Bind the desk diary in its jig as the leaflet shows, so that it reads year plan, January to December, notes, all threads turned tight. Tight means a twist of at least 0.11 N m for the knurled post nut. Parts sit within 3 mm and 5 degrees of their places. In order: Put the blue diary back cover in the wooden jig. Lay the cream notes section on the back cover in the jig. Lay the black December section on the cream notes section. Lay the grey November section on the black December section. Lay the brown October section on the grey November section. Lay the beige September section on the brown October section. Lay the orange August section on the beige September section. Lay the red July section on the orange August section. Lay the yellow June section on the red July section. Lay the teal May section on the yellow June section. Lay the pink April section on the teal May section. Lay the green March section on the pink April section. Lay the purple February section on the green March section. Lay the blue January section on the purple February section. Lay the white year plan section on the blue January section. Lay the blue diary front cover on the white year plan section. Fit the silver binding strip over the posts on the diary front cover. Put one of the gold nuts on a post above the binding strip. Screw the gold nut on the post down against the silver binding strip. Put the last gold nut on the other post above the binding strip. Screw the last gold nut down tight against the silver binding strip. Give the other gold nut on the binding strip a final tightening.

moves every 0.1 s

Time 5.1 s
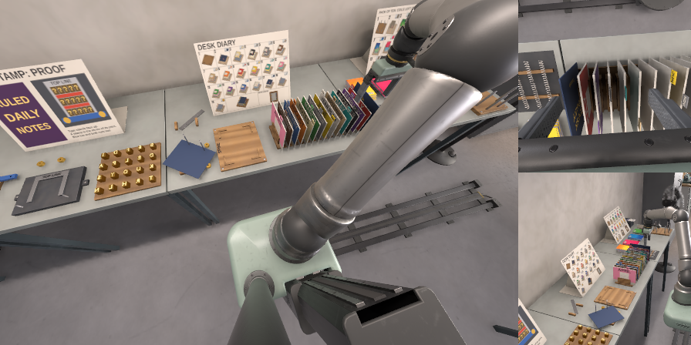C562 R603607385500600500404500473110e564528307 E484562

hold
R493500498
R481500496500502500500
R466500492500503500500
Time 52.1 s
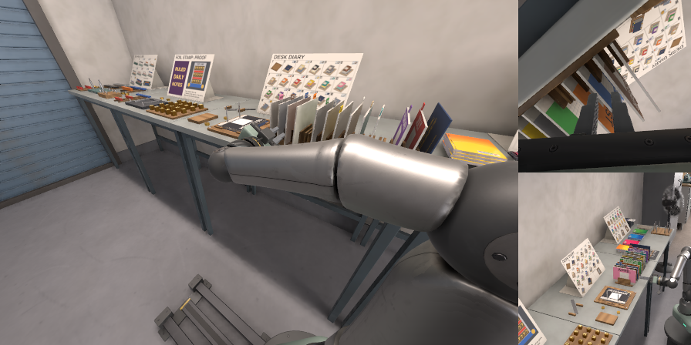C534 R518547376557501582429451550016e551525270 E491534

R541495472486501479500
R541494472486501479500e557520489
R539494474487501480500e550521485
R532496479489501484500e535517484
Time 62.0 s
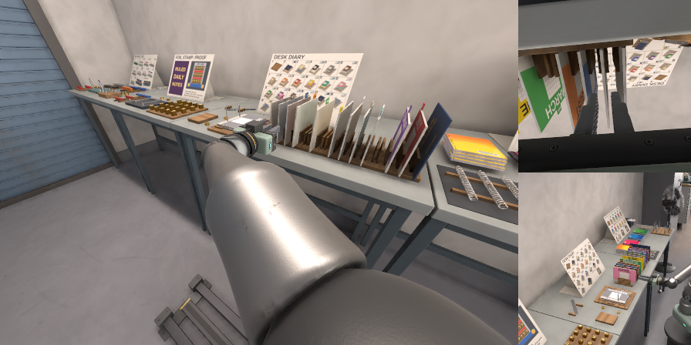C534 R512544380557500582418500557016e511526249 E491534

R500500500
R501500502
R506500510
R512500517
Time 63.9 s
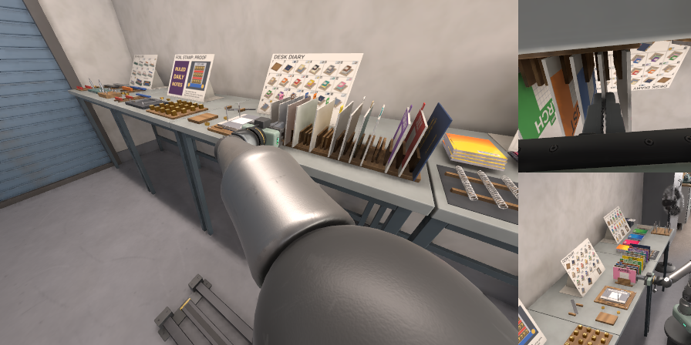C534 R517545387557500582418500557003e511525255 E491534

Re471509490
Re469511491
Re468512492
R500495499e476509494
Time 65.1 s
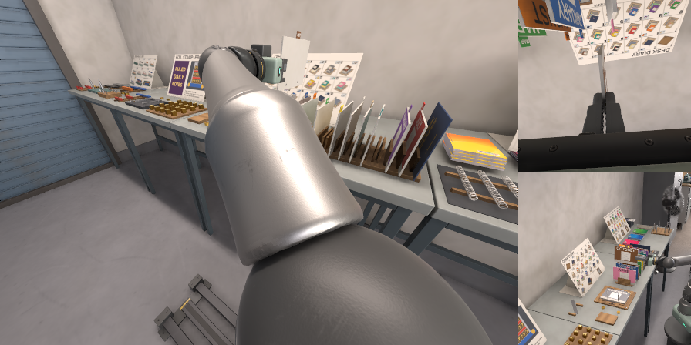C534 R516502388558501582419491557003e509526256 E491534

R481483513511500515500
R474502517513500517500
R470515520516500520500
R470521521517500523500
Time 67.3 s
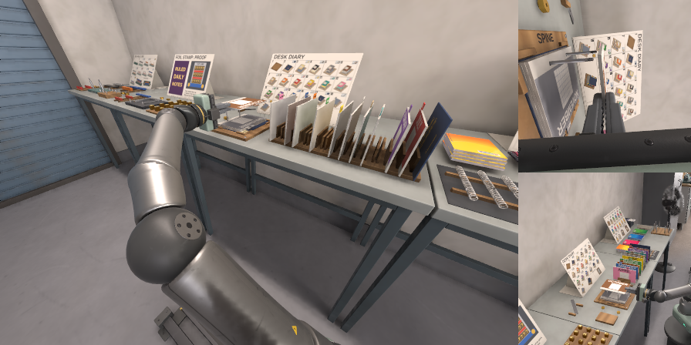C534 R472537419558500582500400500003e467554287 E491534

R500501500
R500503500
R500505500
R500506500
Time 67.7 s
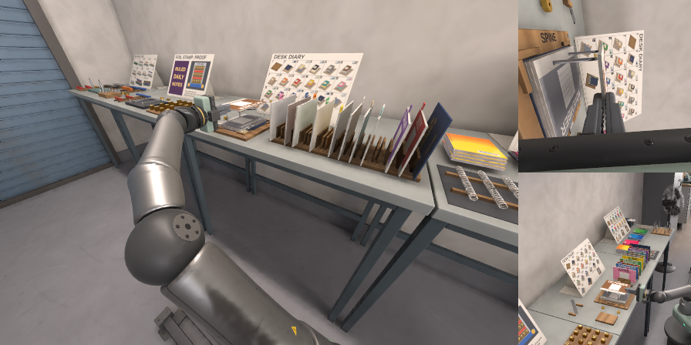C534 R472539419558500582500400500003e467555287 E491534

R500507500
R500507500
R500504499
hold
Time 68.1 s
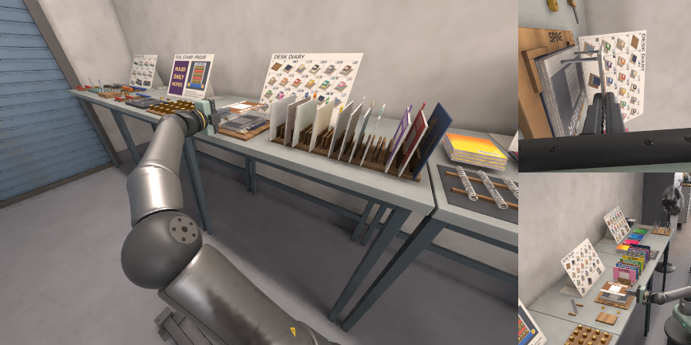C534 R472541419558500582500400500003e466555286 E491534

hold
hold
R500510500
R500520500
R500522500e490508495
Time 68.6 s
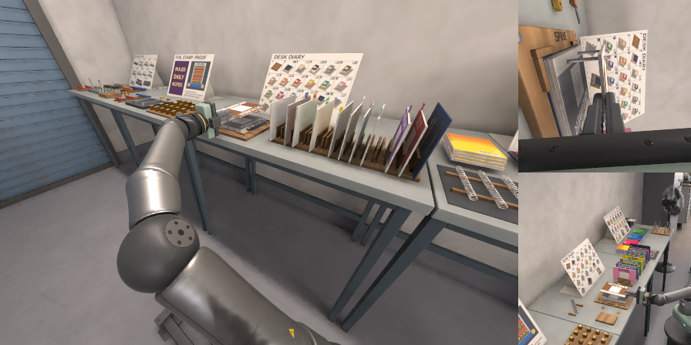C534 R472545419557498582500400498004e465556285 E491534

R500521500498500500510e493507497
R500512500498500501508e498502498
hold
hold
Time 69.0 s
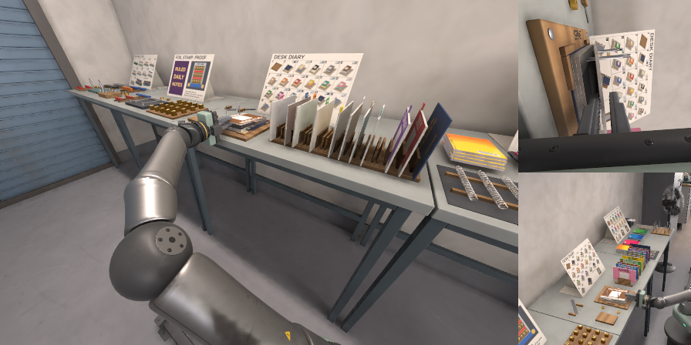C534 R472551419557500582500400500012e463558284 E491534

R500500498
R500500489
R500500480
R503497473
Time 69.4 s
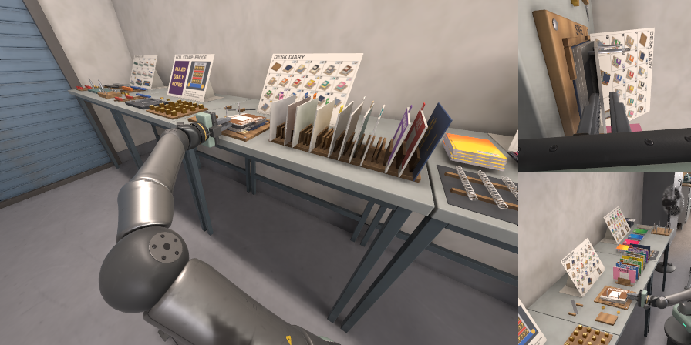C534 R472551414557500582500400500012e462557279 E491534

R507495473
R505497483e509487484
Re515485498
Re519484505
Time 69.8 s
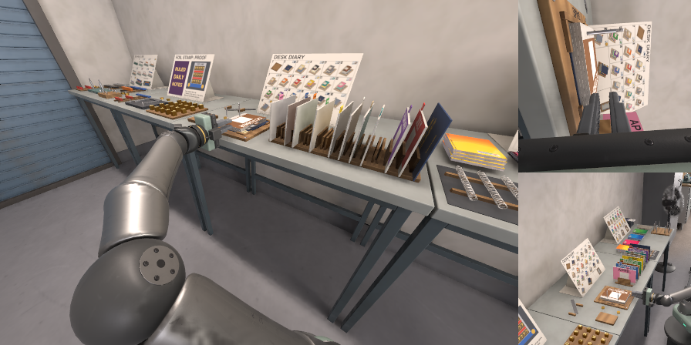C534 R474550407557500582500400500012e466551272 E491534

R500500500e520484507
Re521484508
Re521485509
R500500500e520487510
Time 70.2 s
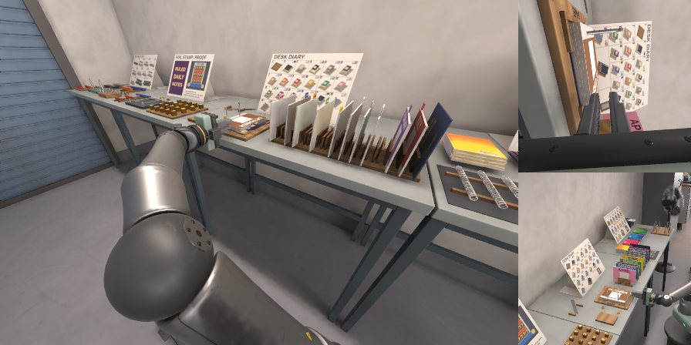C534 R474549407557500582500400500012e475544275 E491534

Re520488510
Re519489511
Re518491511
Re518492511
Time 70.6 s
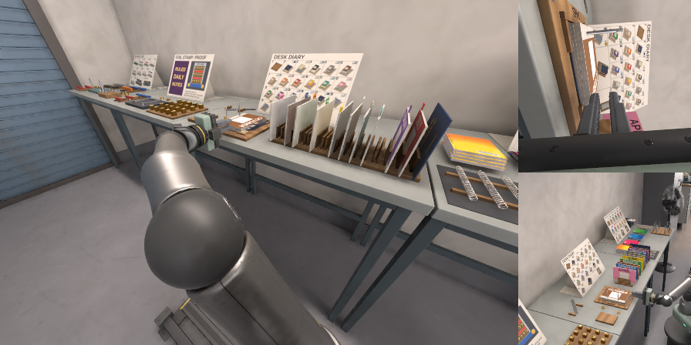C534 R473549406557500582500400500012e484539280 E491534

Re517493511
R503499498499500498504e516493507
R509499493496500494500e516492499
R518499487493500490500
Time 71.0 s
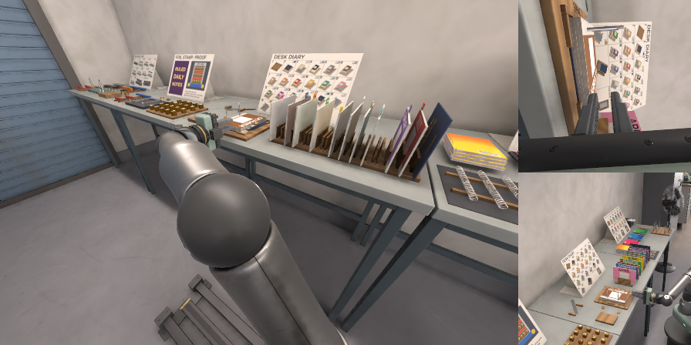C534 R475549405557500582496400503016e491536282 E491534

R529499479490500486500
R538498473488500483500
R544497471487500482500
R545498470487500482500
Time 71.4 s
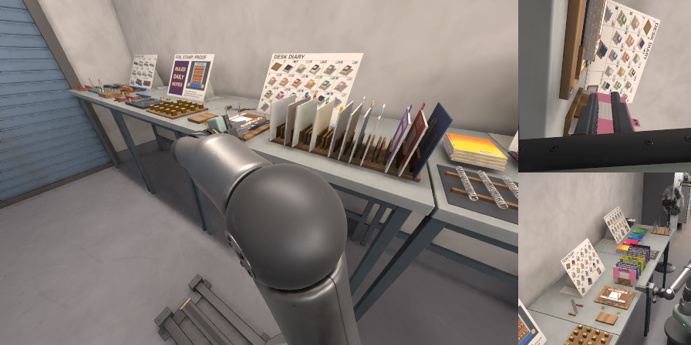C534 R491548394557500582472406519016e508527274 E491534

R545498470487501481500
R544498470486501481500
R544497470486501482500
R545497469487501482500
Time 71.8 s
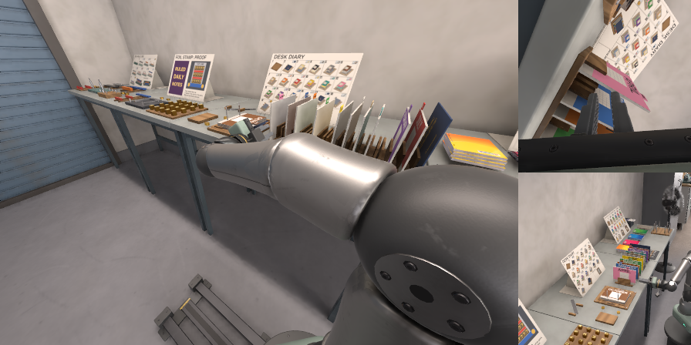C534 R510547381557500582447423537016e532523265 E491534

R545498469487501481500
R544498470487501481500e560508482
R545497470487501481500e559512480
R545497470487501482500e556517476
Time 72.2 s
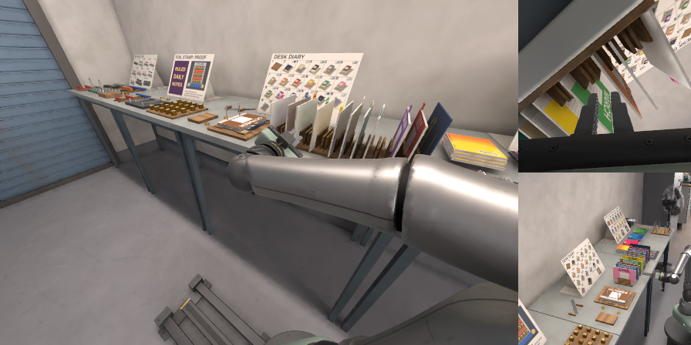C534 R527546369557500582431447548016e559527256 E491534

R544497470487501482500e552521472
R544498470487501481500e548524469
R544497470487501481500e544527466
R540497473488500484500e536527467
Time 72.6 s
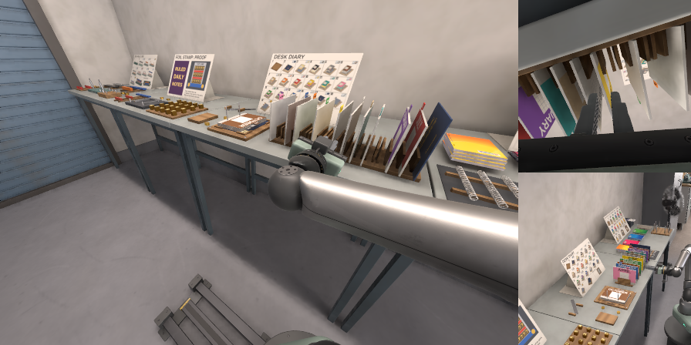C534 R549545353557500582419483557016e580537243 E491534

R530498480491500488500e525523474
R519499487494501492500e514515484
R509500493497501496500
hold
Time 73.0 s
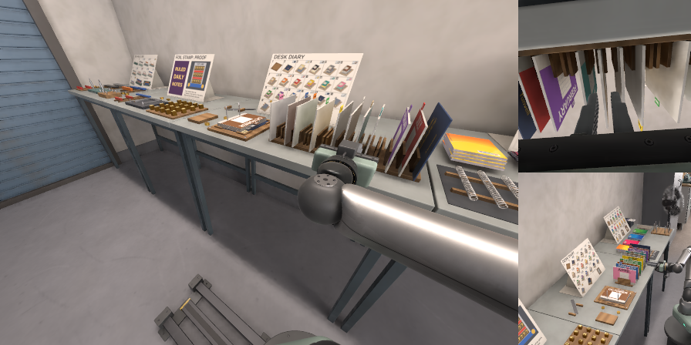C534 R558544347558500582418500558016e588545235 E491534

R501500500500500499500
hold
hold
hold
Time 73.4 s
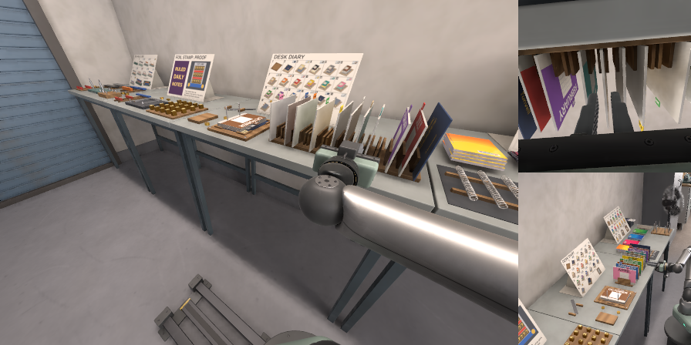C534 R559544347558500582418500558016e588545234 E491534

R506500510
R513500519
R513500518
R509500512e501499506
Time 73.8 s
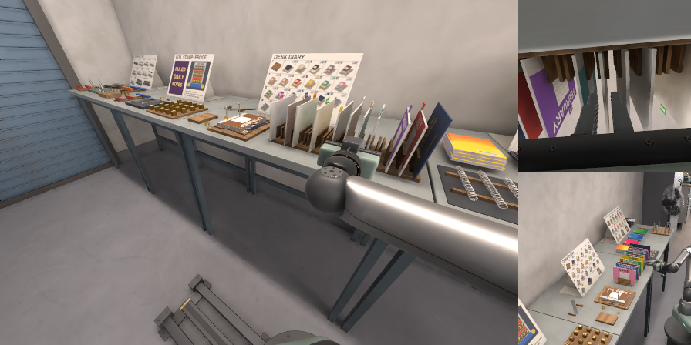C534 R563544353558500582418500558016e587544236 E491534

R504500507
hold
R500500500
R501500500500500500484
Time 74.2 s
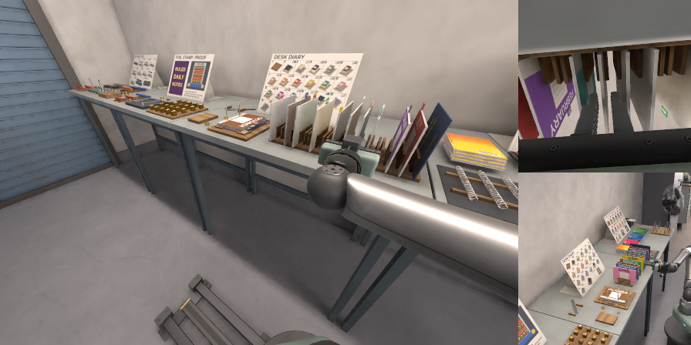C534 R564544355558500582418500558014e588544237 E491534

hold
hold
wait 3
R500486500
R500470500e498499500
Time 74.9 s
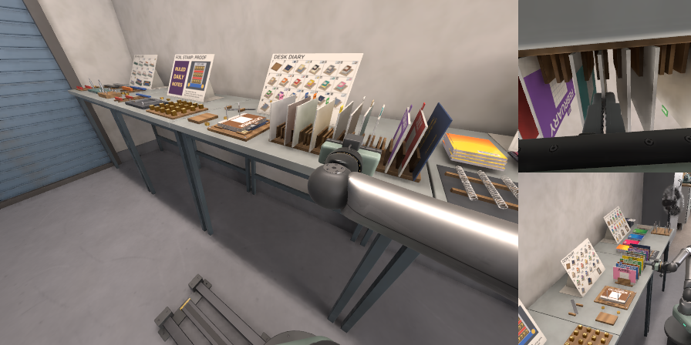C534 R564542355558500582418500558003e587544236 E491534

R500455499e497497502
R500443500e494494504
R500437500e491492507
R499437500501500500500e488490509
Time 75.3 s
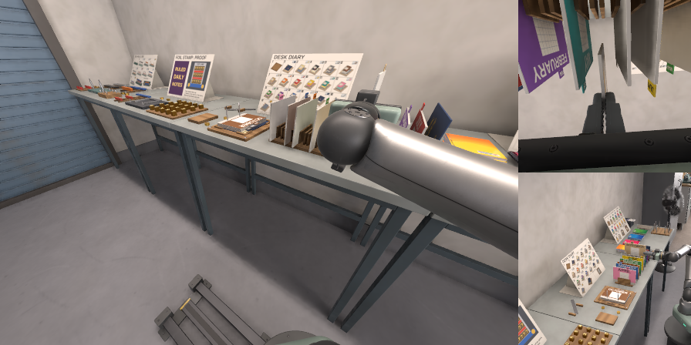C534 R564523355558501582418500558003e585542238 E491534

R497440501502500502500e485488512
R492447505503500503500e482486515
R480467514506500506500
R467487523508500509500
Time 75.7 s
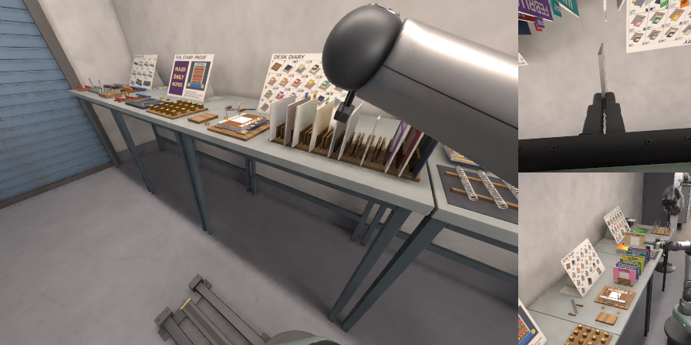C534 R560497357558501582418492557003e577535245 E491534

R457502530510500512500
R452509533511500515500
R451511534512500517500
R452510533513500518500
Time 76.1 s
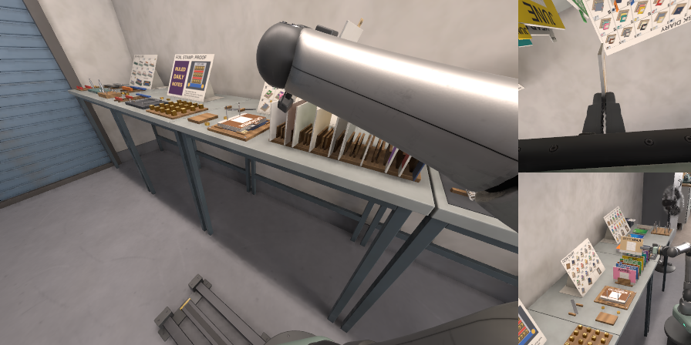C534 R540500372558501581424466555003e558527255 E491534

R452511532514500519500
R453511532514499519500
R454510532514499519500
R454509531514500520500
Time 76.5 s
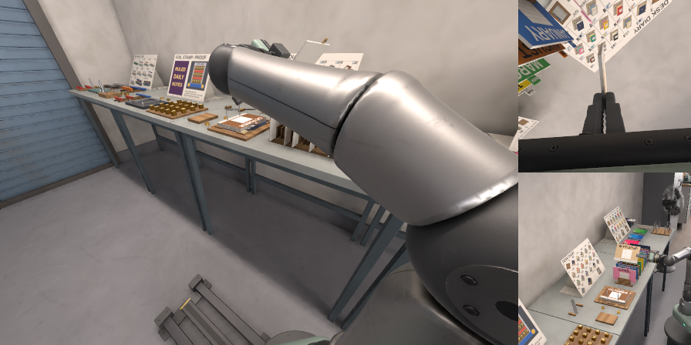C534 R519504386558501582439435544003e534523265 E491534

R453510531515500520500
R454510532515500520500
R453510533514499519500e443515526
R453511532514499518500
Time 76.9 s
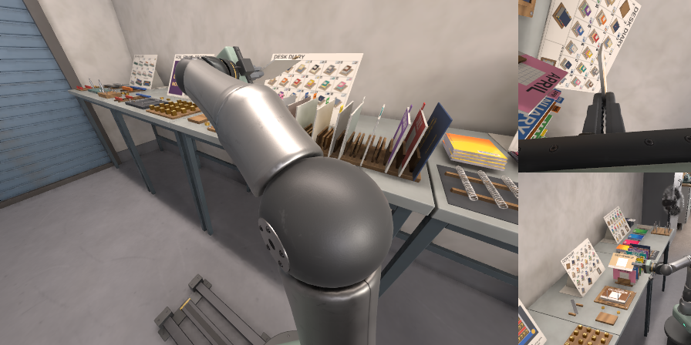C534 R501508399558501581460413529003e509527276 E491534

R452513531514500518500
R454518532512500517500
R458528529511499515500
R465538525511499514500
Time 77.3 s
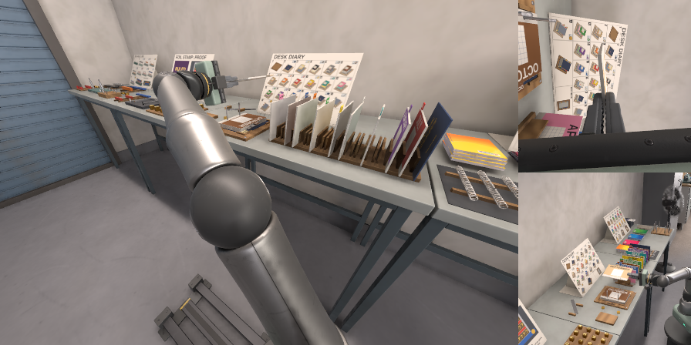C534 R478518414558501582488401509003e489539290 E491534

R477542516508500511500
R488540508505500507500e485509500
R496530502503500503500
R498520500501500501500
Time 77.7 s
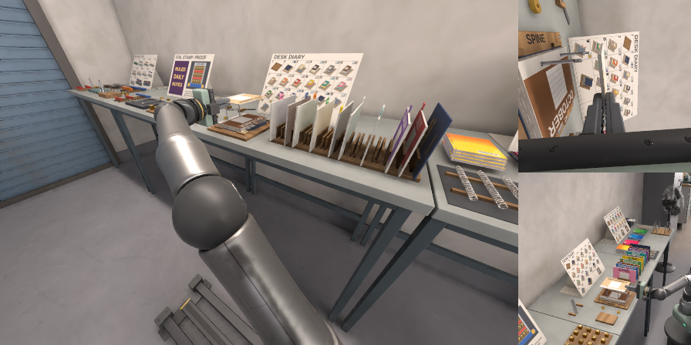C534 R472535419557500582500400500003e482544292 E491534

R500510500
R500504500
hold
R500500500
